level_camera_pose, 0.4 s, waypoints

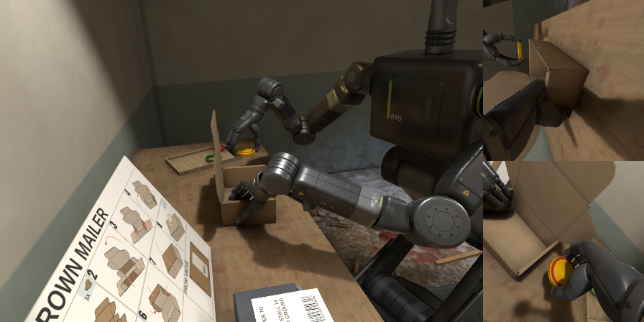R -7 367 964, 0 100 0, -94 0 -35, 65, tips 15 8 124, 21 87 125, 4 88 125, -13 82 122, -27 84 109. L -32 449 678, -63 78 -2, -9 -10 -99, 3, tips 19 -43 123, 20 -62 124, 4 -60 125, -13 -57 121, -27 -59 109. Base. Camera 1277, -2 39 92, 100 6 0
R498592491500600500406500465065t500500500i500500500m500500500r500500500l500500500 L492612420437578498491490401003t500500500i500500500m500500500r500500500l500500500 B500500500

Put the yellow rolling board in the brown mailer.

R503592468500600500428500430050t500519498i500490500m500493500r500498500 L492613420437578498491490401000t505474486i500519492m500506497r500503499
